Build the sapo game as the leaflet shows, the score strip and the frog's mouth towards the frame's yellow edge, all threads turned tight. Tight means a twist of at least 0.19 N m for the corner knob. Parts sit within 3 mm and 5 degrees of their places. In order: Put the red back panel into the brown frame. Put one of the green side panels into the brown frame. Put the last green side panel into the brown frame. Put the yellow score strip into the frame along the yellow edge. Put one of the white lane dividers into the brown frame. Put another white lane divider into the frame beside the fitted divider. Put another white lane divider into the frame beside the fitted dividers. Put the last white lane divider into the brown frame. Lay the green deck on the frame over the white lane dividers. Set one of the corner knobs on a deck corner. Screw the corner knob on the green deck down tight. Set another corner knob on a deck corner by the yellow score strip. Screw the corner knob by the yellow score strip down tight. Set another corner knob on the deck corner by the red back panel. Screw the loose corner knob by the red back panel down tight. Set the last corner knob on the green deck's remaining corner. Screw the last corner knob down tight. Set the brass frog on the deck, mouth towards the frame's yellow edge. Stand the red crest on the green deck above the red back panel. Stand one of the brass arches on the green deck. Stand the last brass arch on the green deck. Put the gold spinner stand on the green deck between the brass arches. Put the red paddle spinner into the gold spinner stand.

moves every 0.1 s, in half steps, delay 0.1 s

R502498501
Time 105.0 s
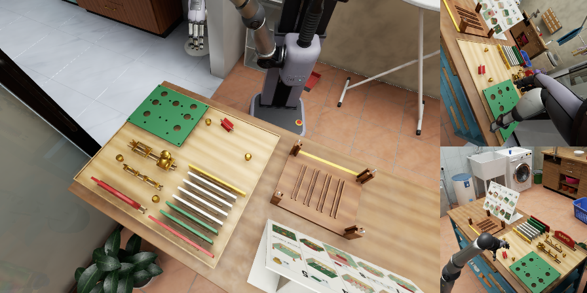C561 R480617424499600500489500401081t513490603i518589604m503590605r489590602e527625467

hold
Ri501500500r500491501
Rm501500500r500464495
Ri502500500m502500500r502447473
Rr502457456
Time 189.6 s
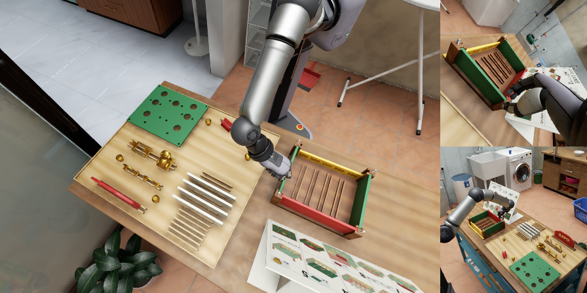C561 R533649312501600497590497456015t513526605i520553605m506553605r491533555e539564375

R435508479500552500500
R437510480500552500500
R435510479500554500500
R437510480500554500500
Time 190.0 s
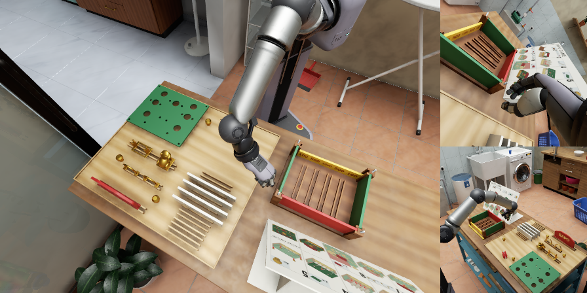C561 R523650308501600497574498433015t513526605i520553605m506553605r491533555e536566375

R435510479502552501500
R437512480503552499500
R435510479500552500500e497522486
R437510480500552500500
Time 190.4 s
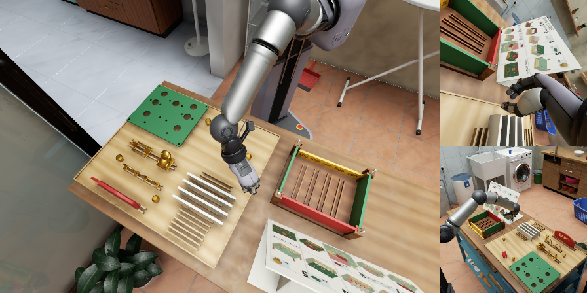C561 R513652305501600498553498415015t513526605i520553605m506553605r491533555e534568375

R437510480500552500500
R438510478500552500500
R435512479502554501500
R435510479502554501500
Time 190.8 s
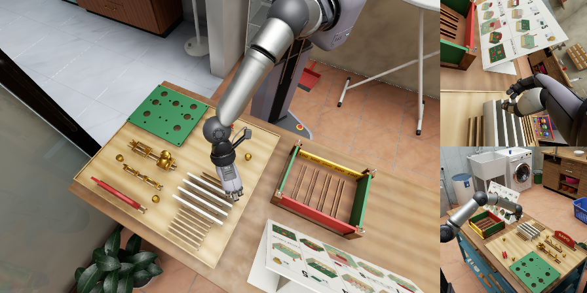C561 R503654301501600498527498404015t513526605i520553605m506553605r491533555e534572373

R435510479502554501500
R437510480500552500500
R437510480500552500500
R437510480500552500500
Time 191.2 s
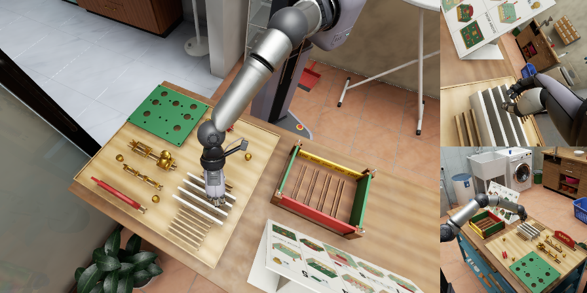C561 R492656298501600500498500400015t513526605i520553605m506553605r491533555e535576370

R438510478500552500500
R436510477499552502500
R437512480501552503500
R439516481502550501500
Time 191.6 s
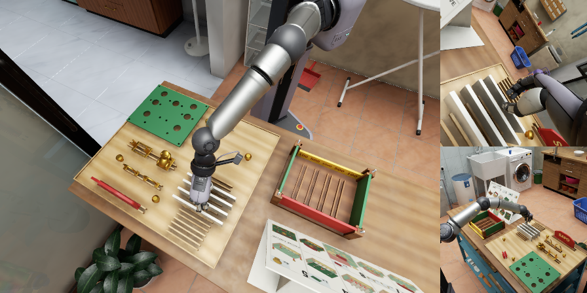C561 R482658294501600500471500404015t513526605i520553605m506553605r491533555e535584366

R454528486500538500500
R469538490500526500500
R484532496
R494518500
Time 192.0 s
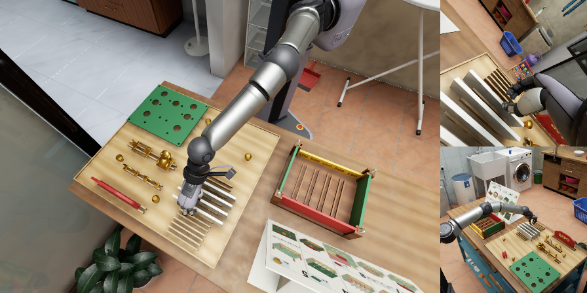C561 R475662292501600501452501412015t513526605i520553605m506553605r491533555e535595364

R499506502
hold
hold
hold
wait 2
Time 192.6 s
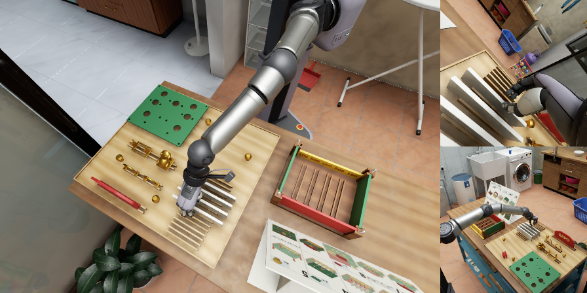C561 R475664292500600501451501413015t513526605i520553605m506553605r491533555e534598364

R504498501
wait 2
R508514501
R509532499499500502500
R509544499
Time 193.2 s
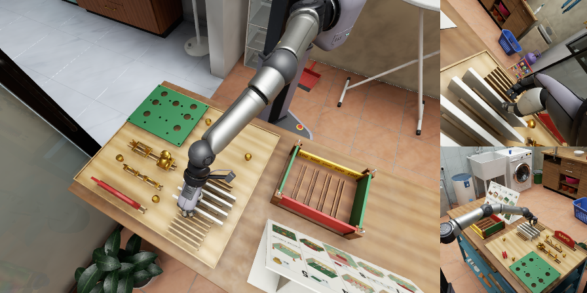C561 R475665291501600500451501413015t513526605i520553605m506553605r491533555e534598364

R504544500
R504530501
hold
hold
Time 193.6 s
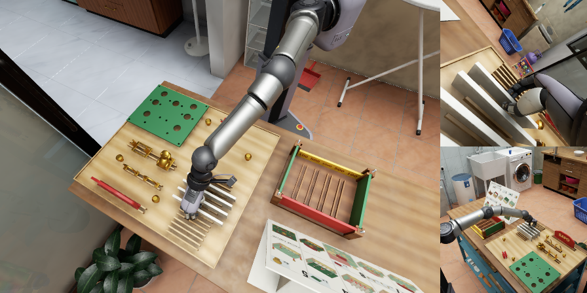C561 R476672291500600500451500413015t513526605i520553605m506553605r491533555e534602364

hold
hold
hold
Rt500506500i500495500m500495500
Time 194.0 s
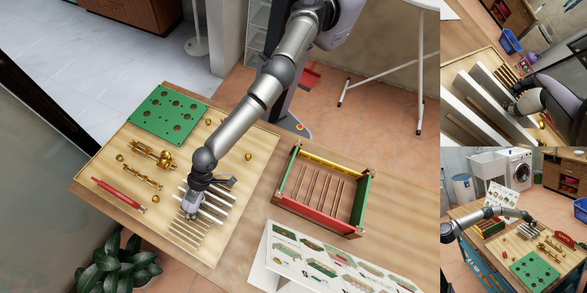C561 R476672291500600500451500413015t513526605i520553605m506553605r491533555e534603364

hold
Rt500506500i500495500m500494500
Rt500506500i500494500m500494500
Rt500501500i500494500m500499500
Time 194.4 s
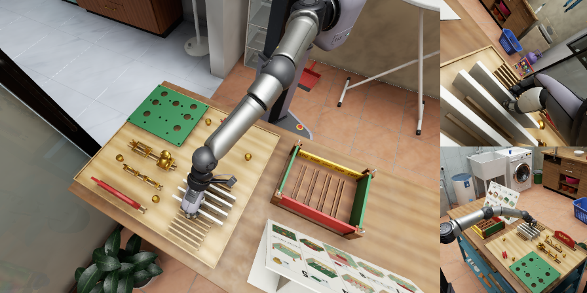C561 R476672291500600500451500413006t513530605i520549606m506548606r491533555e534603364

R501498503t500506498i500498499m499497498
Rt501514495i499496498m499495497r500501499
Rt502520492i498494496m499492496r500500497
Rt502520492i498492496m500491496
